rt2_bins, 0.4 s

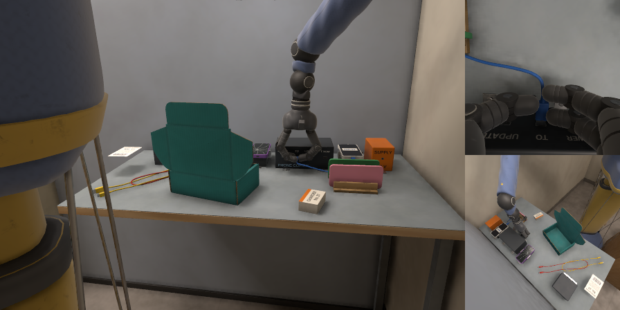R 394 -782 45, 2 4 -100, 51 86 5, 5, tips 0 -16 158, 15 8 160, -15 16 160. Base. Camera -478 -249 400, 90 -31 -31, -34 -94 -5

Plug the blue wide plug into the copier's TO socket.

0 130 127 127 128 128 128 255 128 128 128 128 128 128 128 128 128 128 128 128
